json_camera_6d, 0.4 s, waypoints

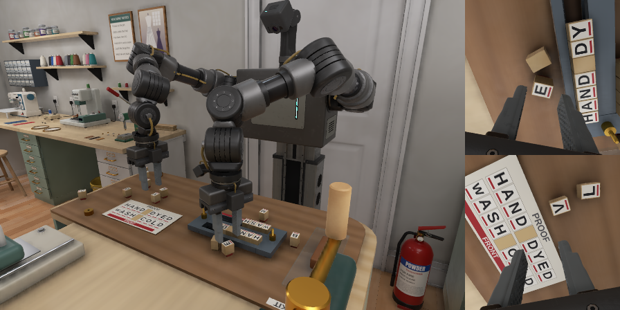R -242 85 856, 2 95 30, 64 -24 73, 36. L -11 177 650, 3 95 30, 83 -18 52, 36. Base. Camera 433, -2 -95 -30
{"right": {"position": [-0.242, 0.085, 0.856], "rotation": [-0.769, -0.179, 0.613, 0.638, -0.243, 0.730], "gripper": 0.036}, "left": {"position": [-0.011, 0.177, 0.650], "rotation": [-0.556, -0.232, 0.798, 0.831, -0.185, 0.525], "gripper": 0.036}, "base": [0.000, 0.000, 0.000]}

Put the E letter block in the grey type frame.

{"right": {"position": [-0.333, 0.082, 0.930], "rotation": [-0.777, -0.177, 0.605, 0.630, -0.247, 0.736], "gripper": 0.036}, "left": {"position": [-0.013, 0.179, 0.654], "rotation": [-0.544, -0.241, 0.804, 0.839, -0.176, 0.515], "gripper": 0.036}, "base": [0.000, 0.000, 0.000]}
